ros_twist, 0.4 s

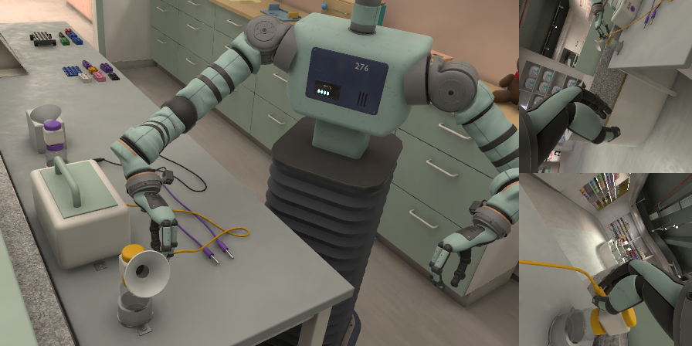R 629 -143 128, 33 17 -93, 38 88 29, 12, tips 14 27 103, 18 53 106, 3 51 105. L 432 340 150, 33 8 -94, -67 72 -17, 26, tips 13 -20 104, 18 -58 105, 3 -59 105. Base. Camera 1175 250 708, -80 -32 -51, -43 90 11

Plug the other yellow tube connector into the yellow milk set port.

right_twist: {linear: {x: -0.015, y: 0.008, z: -0.001}, angular: {x: -0.28, y: -0.58, z: -0.29}}
right_gripper: {position: 0.020}
right_thumb: {thumb_x: -0.003, thumb_y: -0.010, thumb_z: 0.004}
right_index: {index_x: 0.000, index_y: 0.005, index_z: 0.001}
right_middle: {middle_x: 0.000, middle_y: 0.009, middle_z: 0.002}
left_twist: {linear: {x: -0.001, y: 0.000, z: 0.000}, angular: {x: 0.00, y: 0.00, z: 0.00}}
left_gripper: {position: 0.026}
left_thumb: {thumb_x: 0.000, thumb_y: 0.000, thumb_z: 0.000}
left_index: {index_x: 0.000, index_y: 0.000, index_z: 0.000}
left_middle: {middle_x: 0.000, middle_y: 0.000, middle_z: 0.000}
cmd_vel: {linear: {x: 0.000, y: 0.000}, angular: {z: 0.000}}
